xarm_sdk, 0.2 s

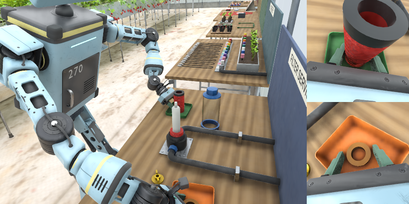R 669 -310 20, 43 59 -68, 81 -58 0, 72. L 476 278 22, 79 -20 -58, -25 -97 -1, 56. Base. Camera 764 -761 648, -35 81 -47, 93 36 -7
right.set_servo_cartesian([668.8, -310.5, 20.1, 179.6, -47.0, 54.6])
right.set_gripper_position(557)
left.set_servo_cartesian([475.5, 277.7, 22.4, -178.7, -54.7, -15.4])
left.set_gripper_position(433)
base.move(0.0, 0.0, 0.0)

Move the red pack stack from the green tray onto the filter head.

right.set_servo_cartesian([668.8, -310.5, 24.1, 179.6, -47.0, 54.6])
left.set_servo_cartesian([476.5, 277.3, 24.4, -178.7, -54.7, -15.4])
left.set_gripper_position(357)
base.move(0.0, 0.1, 0.0)
